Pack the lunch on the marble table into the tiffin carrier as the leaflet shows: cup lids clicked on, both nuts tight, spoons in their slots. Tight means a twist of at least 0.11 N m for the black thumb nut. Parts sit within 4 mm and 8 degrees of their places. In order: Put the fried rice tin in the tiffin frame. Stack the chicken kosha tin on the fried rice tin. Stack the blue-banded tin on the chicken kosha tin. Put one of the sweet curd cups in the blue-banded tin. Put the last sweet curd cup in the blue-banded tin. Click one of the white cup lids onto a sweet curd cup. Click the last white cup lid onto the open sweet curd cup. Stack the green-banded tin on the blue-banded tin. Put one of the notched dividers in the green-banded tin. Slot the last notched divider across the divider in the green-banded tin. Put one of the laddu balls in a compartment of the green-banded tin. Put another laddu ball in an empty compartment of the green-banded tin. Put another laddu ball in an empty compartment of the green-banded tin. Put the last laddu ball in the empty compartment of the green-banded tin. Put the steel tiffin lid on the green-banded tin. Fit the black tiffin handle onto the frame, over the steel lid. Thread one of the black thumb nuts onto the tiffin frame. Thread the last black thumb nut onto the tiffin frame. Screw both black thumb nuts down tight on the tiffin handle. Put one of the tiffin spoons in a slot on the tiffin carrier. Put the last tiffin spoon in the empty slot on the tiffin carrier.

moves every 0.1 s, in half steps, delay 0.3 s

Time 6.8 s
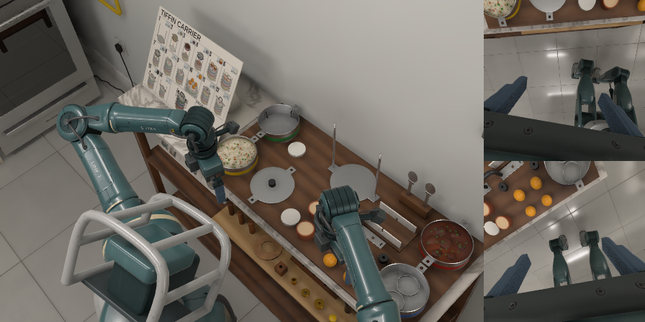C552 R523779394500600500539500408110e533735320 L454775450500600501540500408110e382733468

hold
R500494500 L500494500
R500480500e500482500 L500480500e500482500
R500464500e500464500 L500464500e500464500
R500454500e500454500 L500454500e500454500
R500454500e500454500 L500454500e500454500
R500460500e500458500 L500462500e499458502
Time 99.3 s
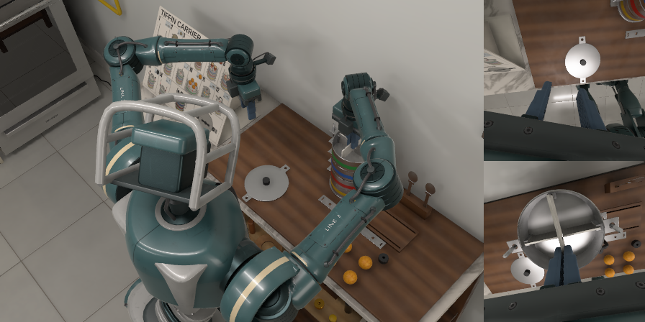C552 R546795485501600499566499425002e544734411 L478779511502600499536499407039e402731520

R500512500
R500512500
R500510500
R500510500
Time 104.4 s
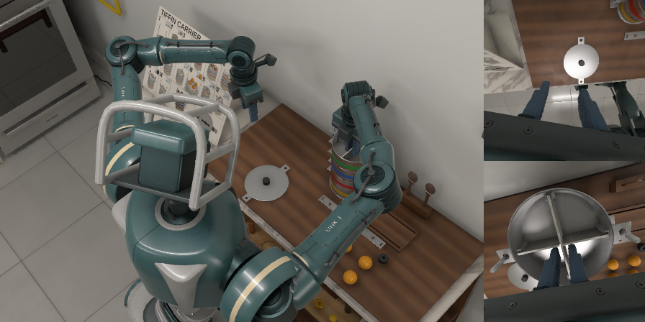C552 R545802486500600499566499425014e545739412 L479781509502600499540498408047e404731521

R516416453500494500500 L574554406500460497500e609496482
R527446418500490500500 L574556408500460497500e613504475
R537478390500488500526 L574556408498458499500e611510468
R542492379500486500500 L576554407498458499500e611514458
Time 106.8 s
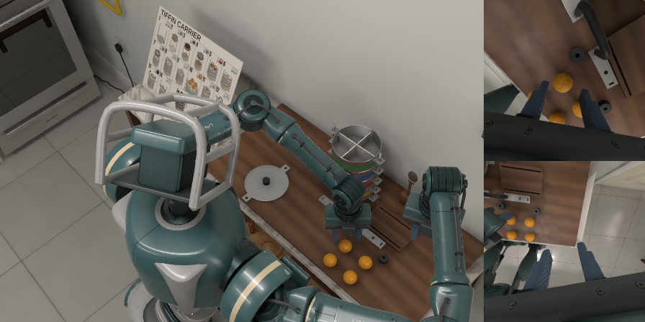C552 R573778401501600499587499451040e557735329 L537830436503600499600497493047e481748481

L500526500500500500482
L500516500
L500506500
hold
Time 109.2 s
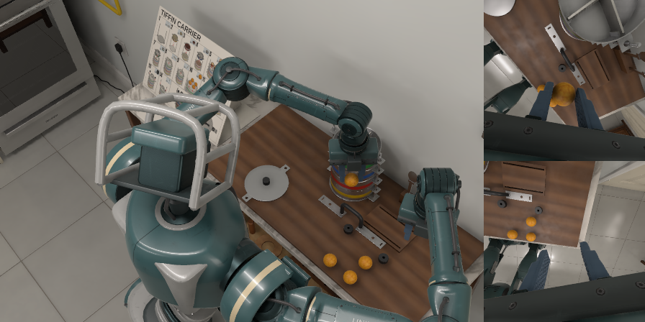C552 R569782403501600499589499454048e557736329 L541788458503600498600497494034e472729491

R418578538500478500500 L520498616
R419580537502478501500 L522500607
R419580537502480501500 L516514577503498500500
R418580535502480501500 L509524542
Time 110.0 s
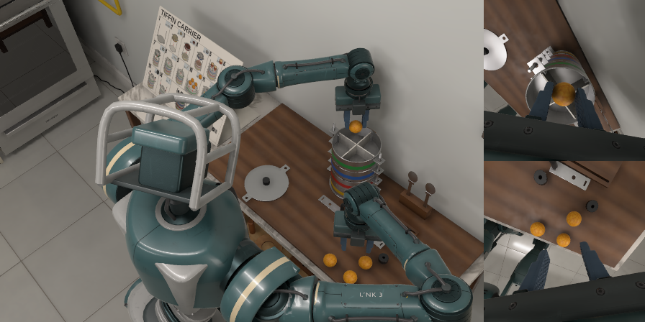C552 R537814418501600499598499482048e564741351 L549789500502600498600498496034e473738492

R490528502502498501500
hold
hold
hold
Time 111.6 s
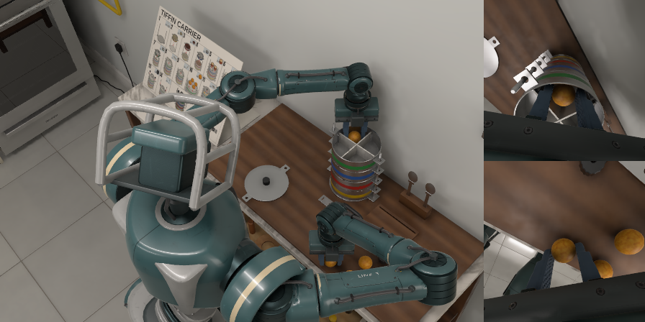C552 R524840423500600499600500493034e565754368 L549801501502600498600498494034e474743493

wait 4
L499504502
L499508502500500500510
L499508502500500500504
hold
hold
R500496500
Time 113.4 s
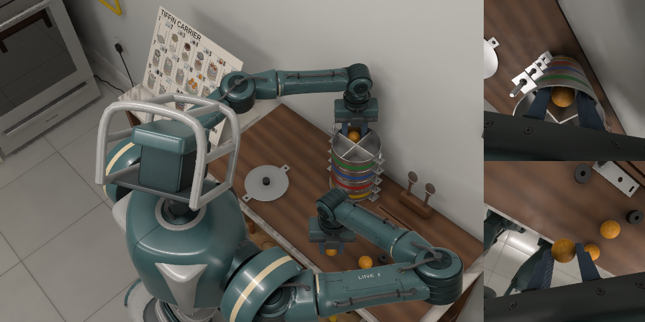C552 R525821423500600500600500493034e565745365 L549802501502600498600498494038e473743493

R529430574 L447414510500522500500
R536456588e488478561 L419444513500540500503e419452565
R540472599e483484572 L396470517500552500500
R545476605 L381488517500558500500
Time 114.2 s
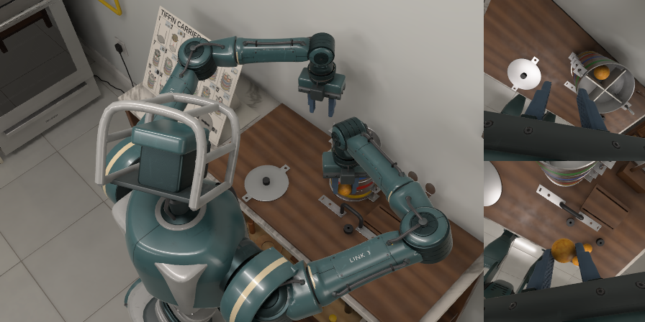C552 R536793451500600499600500493034e561731378 L523778505503600499589497455041e451728510

R537496583e461506571 L374502516499558502500e377512522
R524518552 L376502516499558502500
R512524523 L399504511499548502500
R506514508 L428510508502534501500
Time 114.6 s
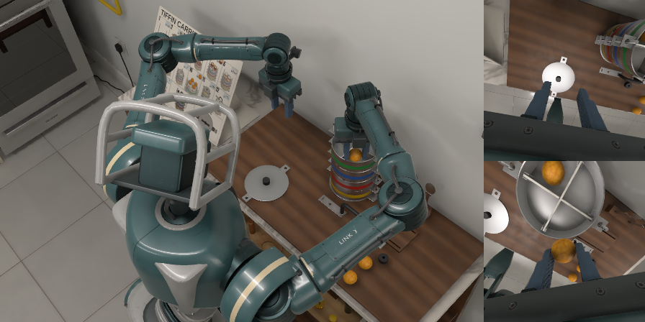C552 R546789473500600499600500493034e554732397 L497778508503600499563497423041e425730520

L461510506502518501500
L485506503499508502500
hold
hold
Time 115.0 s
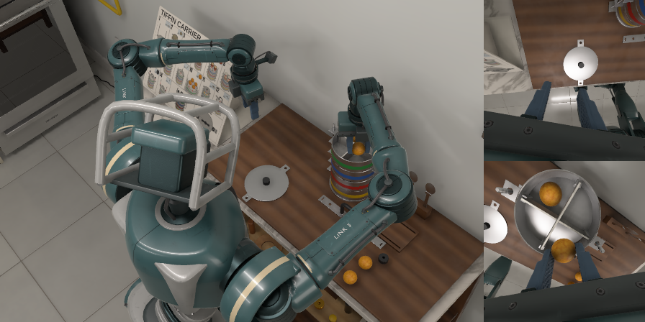C552 R548792478500600499600499493034e550735403 L478779511504600500537499407041e404734521

R500518500
R497536500
R497546500
R500544500
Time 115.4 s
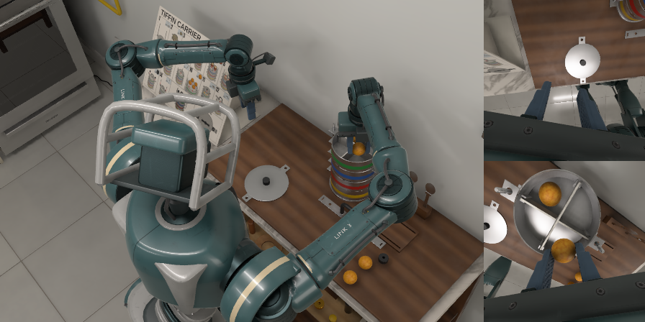C552 R548793478501600499600499493034e550735403 L477780511503600499536498407041e402735521

R500536500
R500524500
R500512500
hold
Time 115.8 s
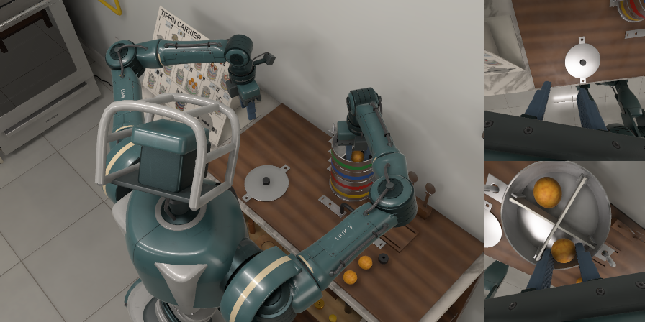C552 R548802478501600499600499493034e551739404 L477780511503600499536498407041e402735521

hold
R500500500500500500510
R500500500500500500504
R500496500
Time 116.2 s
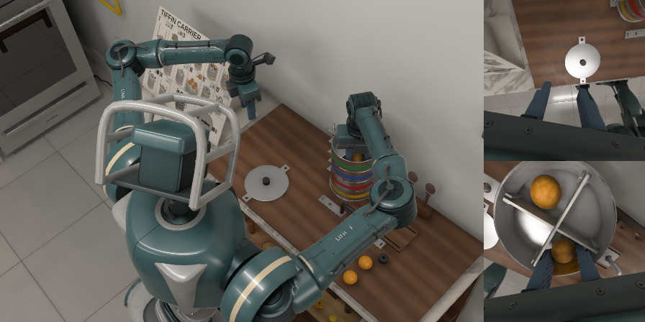C552 R548804478501600499600499493034e551741404 L477780511503600499536498407041e402735521

R500474500
R500446500e496470499
R499416492e496452489
R498400477500504500500e501446480
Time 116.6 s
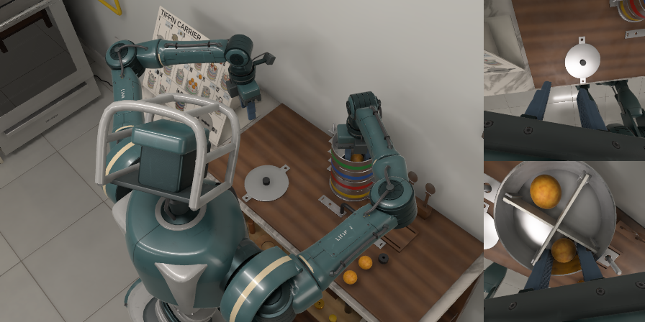C552 R548804478501600499600499493038e551741404 L477780511503600499536498407041e402735521

R499414457500526500500e511450462
R501442440500552500510
R501472425499568502500
R501488415499574502500
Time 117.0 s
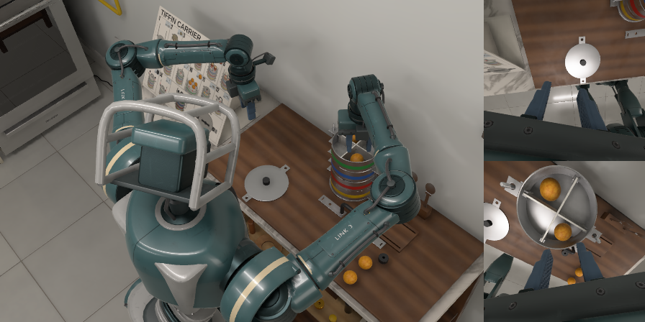C552 R548786475501600500600499490038e551732401 L477780511503600499536498407041e402735521

R499498408499576502500e527480413
R500500403500578500500
R499500402500578500500
R500502403499578502500
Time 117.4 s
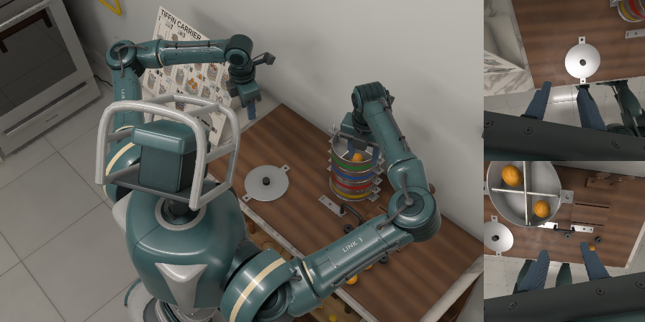C552 R548780459501600499583499444048e556726387 L477780511503600499536498407041e402735521

R500504406499578502500
R499510411500576500500e503498413
R499522423500570500500e499502423
R500538438499558502500e501512440
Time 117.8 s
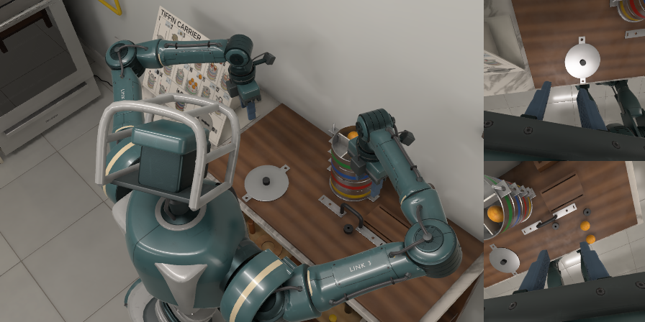C552 R547780439501600499540499408048e560723367 L477780511503600499536498407041e402735521

R500560456499536502500
R500578472
R500588487
R501590496
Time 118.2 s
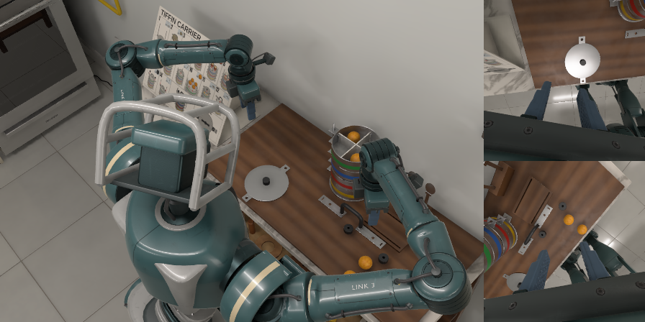C552 R547786424500600499495499400048e560724351 L477780511503600499536498407041e402735521

R500590500e510530513
R502590501e509530518
R502588501e509532518
R500586500e509536518
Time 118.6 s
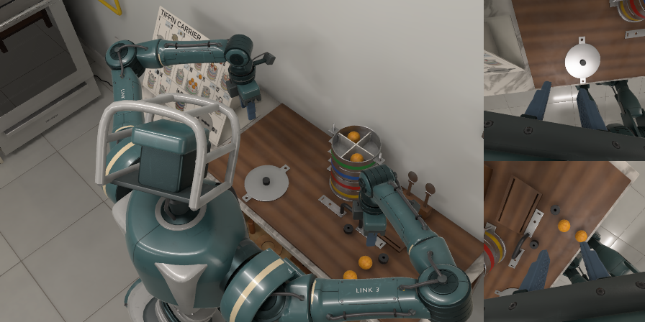C552 R547804421500600499493499400048e562732349 L477780511503600499536498407041e402735521

R500576500e507532516
R500560500e504526517
R500532500
R500510500
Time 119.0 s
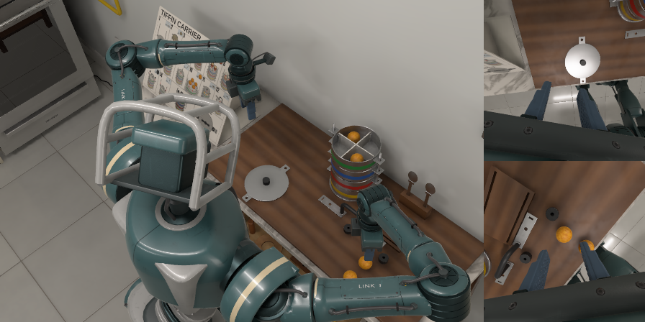C552 R547823421500600499493499400048e564739353 L477780511503600499536498407041e402735521

R500500500
hold
R500502500
R499516502
R496534502502502501500
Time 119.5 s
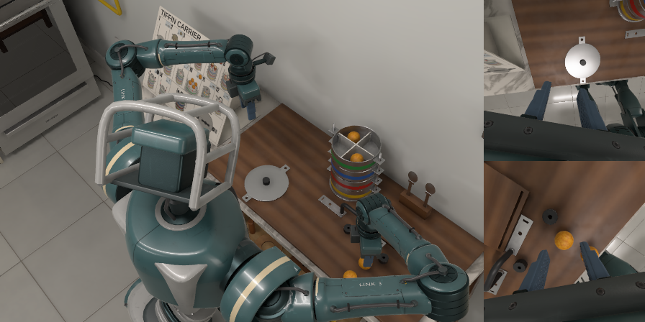C552 R547829421500600499493499400048e565742355 L477780511503600499536498407041e402735521

R494540500
R496538502
R499534502
R500528500500500500482
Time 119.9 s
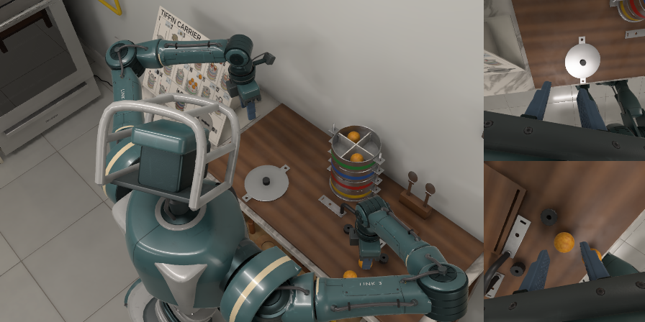C552 R546833421500600499492499400048e565744356 L477780511503600499536498407041e402735521

R501516498
R500506500
hold
hold
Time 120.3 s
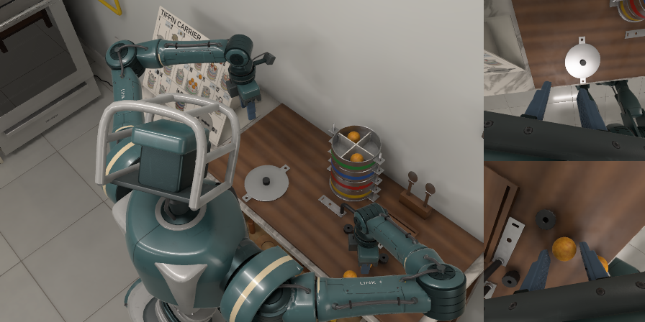C552 R546840421500600499492499400042e565748358 L477780511503600499536498407041e402735521

hold
R500500500500500500494
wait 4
R500478500
R500452500e499470486
R500422500e497456479
R498402499e494452476
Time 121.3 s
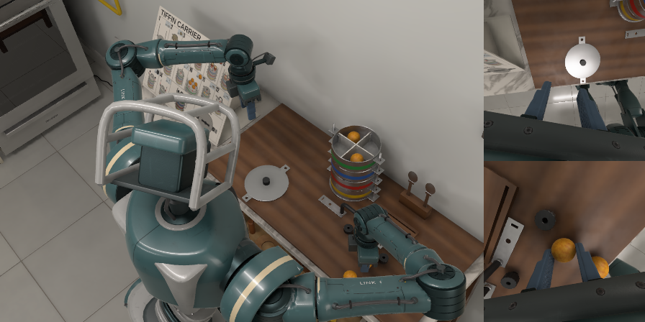C552 R546840421500600499492499400034e565748358 L477780511503600499536498407041e402735521

R498388499500500500500e490450471
R497384503
R492390525
R486402548
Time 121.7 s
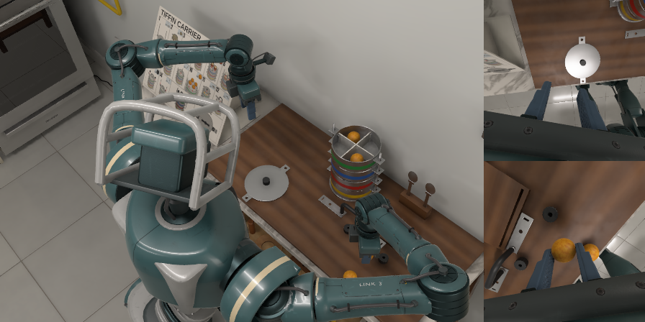C552 R546825421500600500492500400034e565741354 L477780511503600499536498407041e402735521

R480426577
R474450596500498500500e488466598
R474468609500498500500e483474611
R476478613e475484610
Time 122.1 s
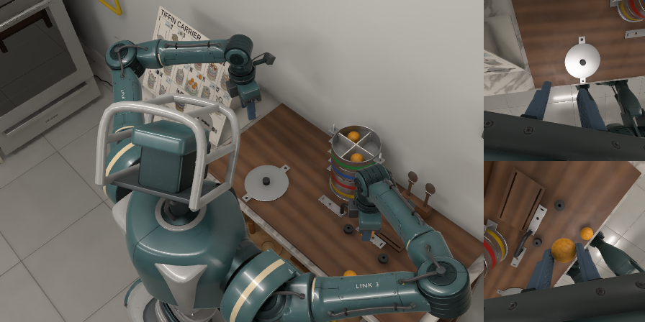C552 R545802426500600500492500400034e563731355 L477780511503600499536498407041e403735521

R480482614
R486482616
R491482616501498498500
R494484615
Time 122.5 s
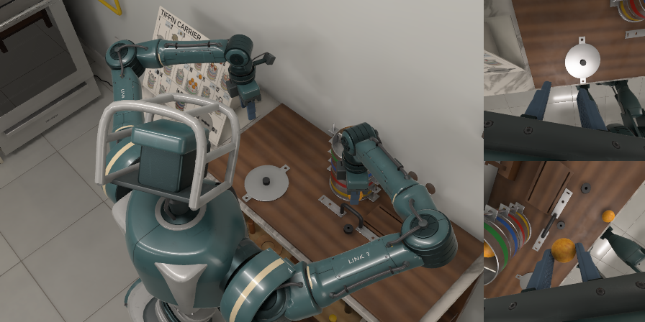C552 R540794448500600499493499400034e559726377 L477780511503600499536498407041e403735521

R497484615
R499490607e437516591
R501506577503498500500
R502522544
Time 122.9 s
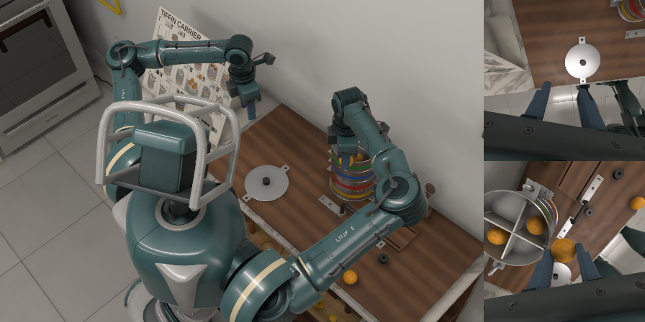C552 R538790472500600499494499400034e551727399 L477780511503600499536498407041e403735521

R504522517
hold
hold
hold
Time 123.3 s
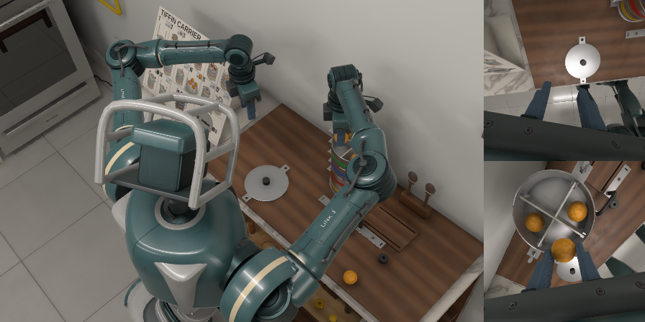C552 R537791488500600500494500400034e541731413 L477780511503600499536498407041e402735521

hold
R503518503
R503536503
R502548501
R502548501
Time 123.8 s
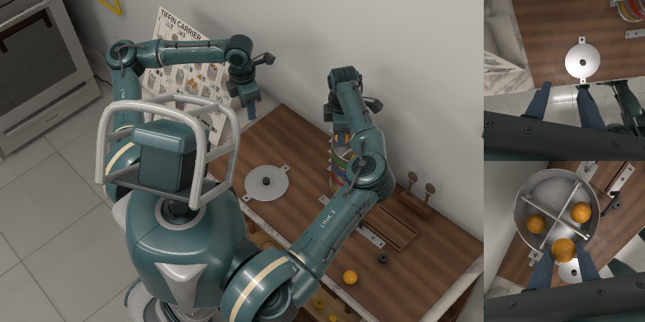C552 R538792489500600500495500400034e541732414 L477780511503600499536498407041e402735521

R502538501
R500524500
R500512500
hold
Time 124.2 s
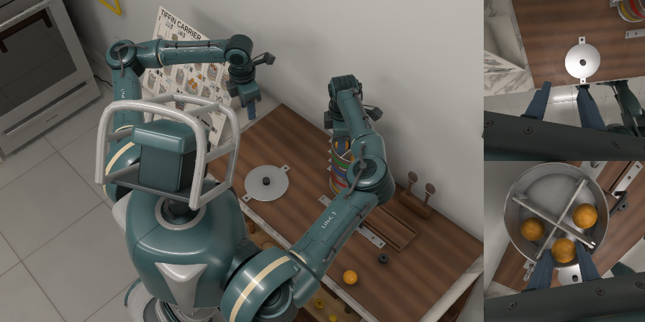C552 R538801489500600500495500400034e541737415 L477780511503600499536498407041e402735521

hold
R500500500500500500510
R500500500500500500504
hold
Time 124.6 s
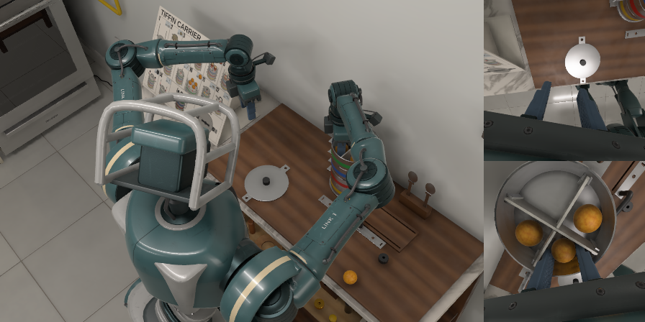C552 R538804489500600500495500400034e542739415 L477780511503600499536498407041e402735521

hold
R500496500
R500476500
R500450497e496470499
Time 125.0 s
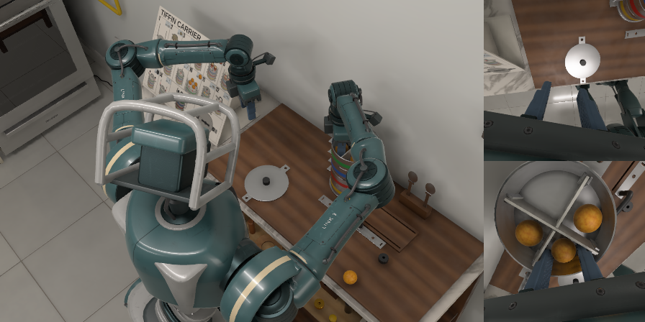C552 R538804489500600500494500400038e542739415 L477780511503600499536498407041e402735521

R501416490e498450487
R499398476e505442475
R499410442e528440445
R499440408500502500510
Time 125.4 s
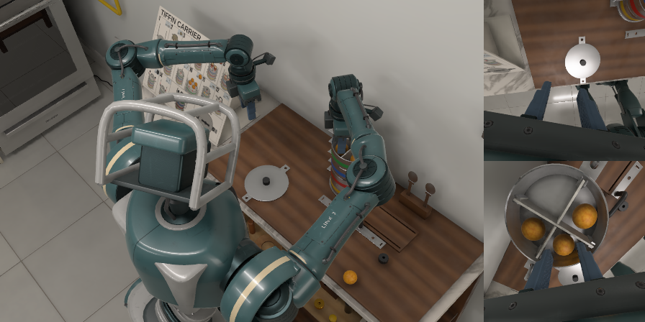C552 R538797489500600500494500400038e541736414 L477780511503600499536498407041e402735521

R501470383
R501490375
R500500372497500500500
R500502372e536490392
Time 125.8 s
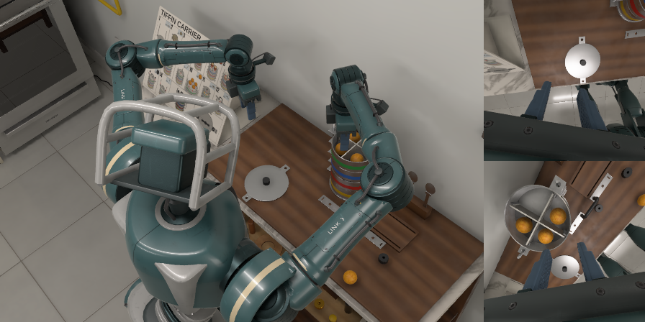C552 R538781475501600501494501400045e546724403 L477780511503600499536498407041e402735521

R501502375497502500500e527492387
R501502375e521500385
R502504374e515510379
R502508374e508518379
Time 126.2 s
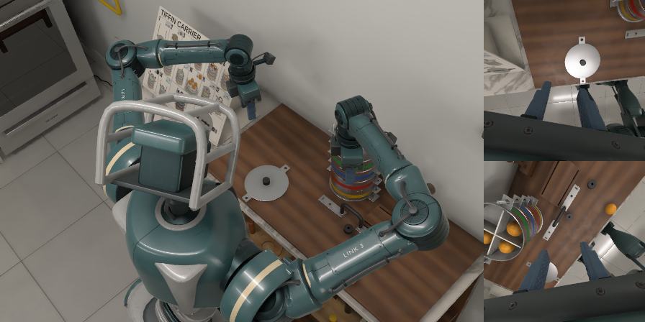C552 R538780449501600500494500400048e556720379 L477780511503600499536498407041e402735521

R500526388499502502500
R500546406
R502568436
R501580464
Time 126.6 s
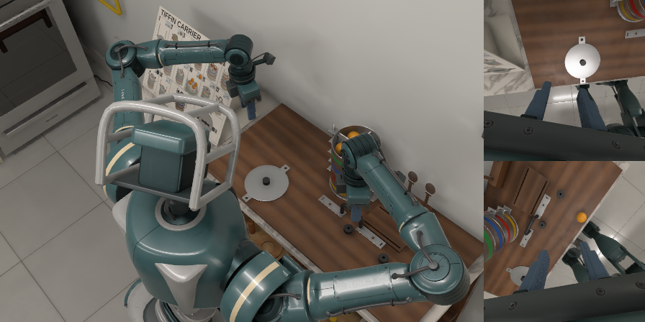C552 R538781423501600500493501400048e559722354 L477780511503600499536498407041e402735521

R500586487497500500500
R500588497e511528512
R500590500e510526519
R500588500
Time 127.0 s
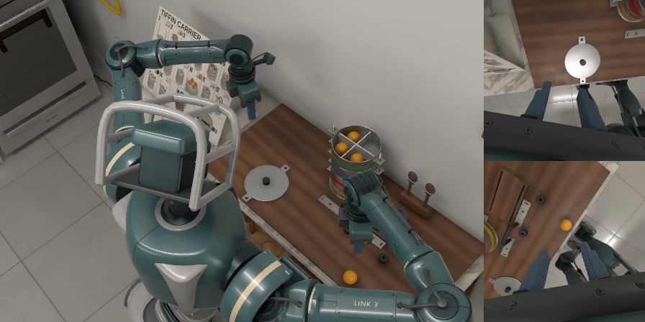C552 R538795411500600500492500400048e560730340 L477780511503600499536498407041e402735521

R500588500
R500586500
R500574500
R500556500
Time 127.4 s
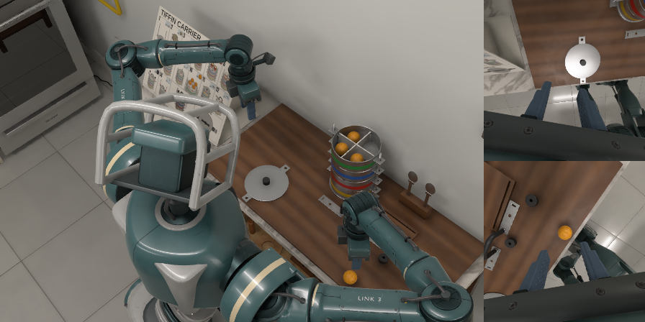C552 R537814411500600499492499400048e562737343 L477780511503600499536498407041e402735521

R500532500
hold
hold
hold
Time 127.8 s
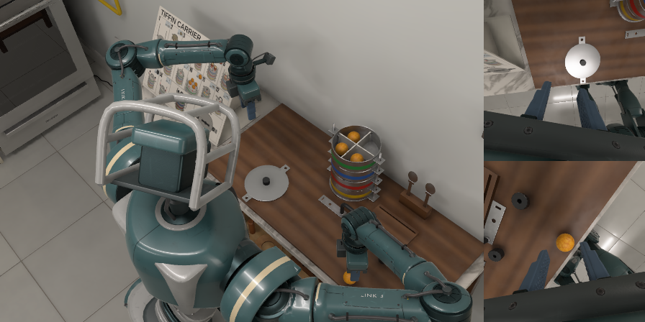C552 R537828411501600499492499400048e564744347 L477780511503600499536498407041e402735521

R499516502e502502507
R499534502502500501500e501512514
R499540502e502516513
R497538500e502516513
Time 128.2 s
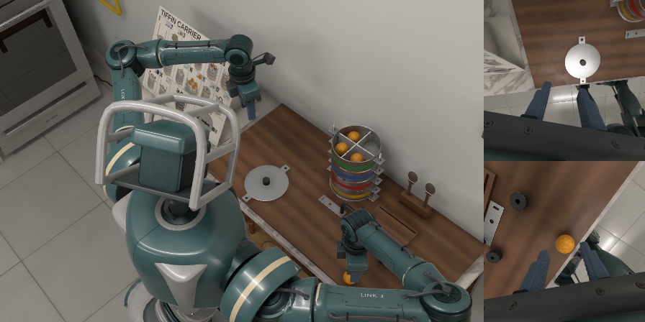C552 R537829411501600499492499400048e564745347 L477780511503600499536498407041e402735521

R499532502
R500528500500500500482
R500516500
hold
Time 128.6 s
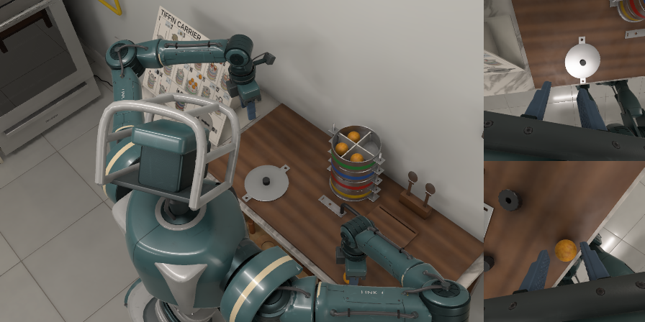C552 R537837411500600500492500400048e565747350 L477780511503600499536498407041e402735521

hold
hold
R500500500500500500494
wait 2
R501474498 L504520493500514500495
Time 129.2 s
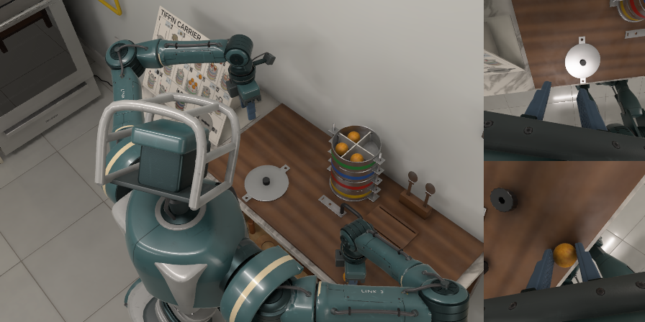C552 R537840411500600500492500400034e565749351 L477780511503600499536498407041e402735521

R501446498 L507542485500532500500
R500412500 L511566475502552501500
R499390502e491448474 L514582470501566498500
R500376506e488442477 L517592467501572498500e523526507
R503378515e489446491 L516594466501574498500e527526505
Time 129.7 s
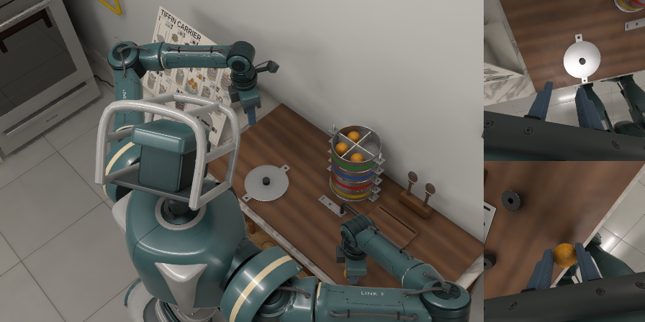C552 R537833411500600500492500400034e565747349 L479785509503600499521498402036e403736522

R506390542e493450523 L516592466501574498500
R512408573e498452558 L516592466500574500500
R517436601e499460588 L517592467500572500500
R523460616 L516590469501568498500
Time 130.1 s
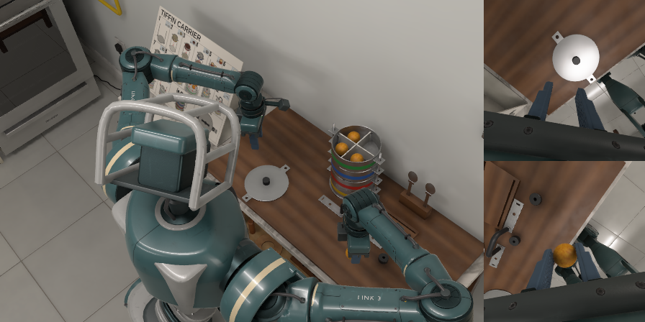C552 R538807413500600500492500400034e562736344 L482805502503600500469500405036e408742523

R526476621 L510574479501548498500
R529480624501498498500 L505554488500524500500
R533482625 L503530497498508499500
R536484622
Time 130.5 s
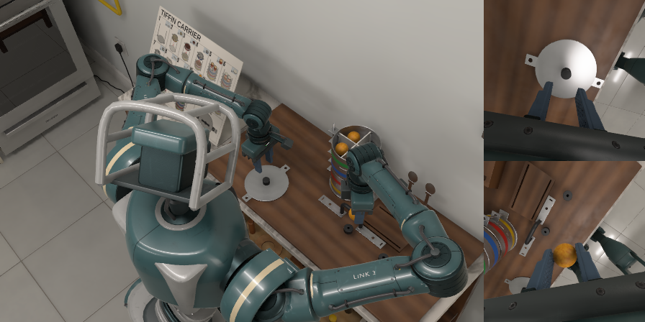C552 R542795435500600499492499400034e562728361 L485824496502600499427501432036e416749524

R540486620e464506605 L499500502
R543488620e454512608
R540488607e450518599
R536490593501498498500e445524593
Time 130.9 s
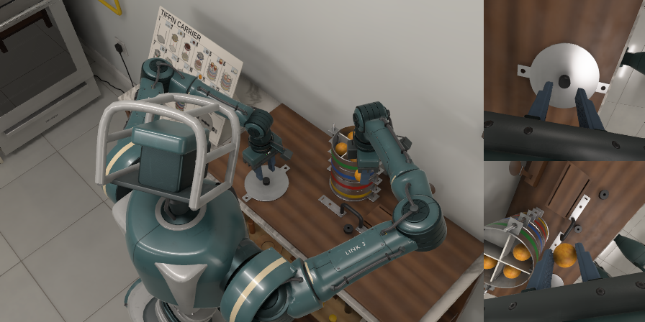C552 R549791460500600499493499400034e558728383 L486829495503600499423501436036e418753523

R531496578e442526584
R523516556
R516526534
R510518513
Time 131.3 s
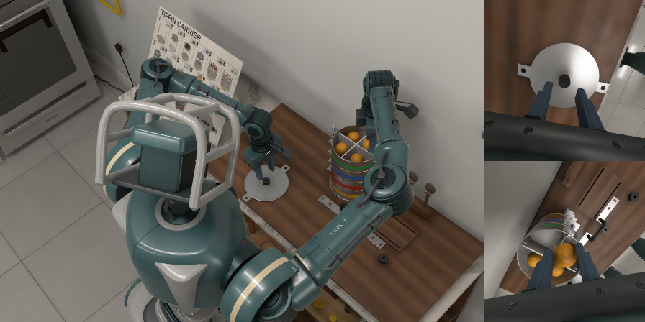C552 R557789482500600499494499400034e548732405 L486829495503600499423501436036e418753523

hold
hold
hold
hold
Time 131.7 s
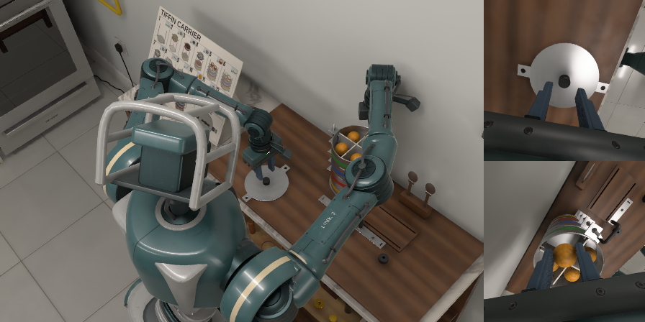C552 R559792488500600499494499400034e541737415 L486829495503600499423501436036e418753523

R500514503 L500518500
R499526504 L499536502502500501500
R499538504 L499542502
R499538502 L500536500
R500536500 L498532499
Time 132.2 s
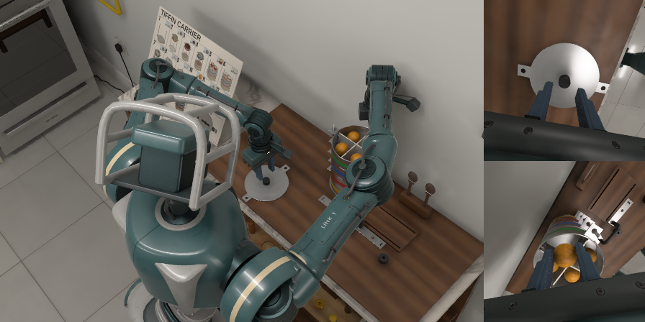C552 R560793488501600500494500400034e541737415 L486830495503600499423502436036e418754523

R500530500 L500528500500500500464e506506500
R500518500 L500518500
R500506500
hold
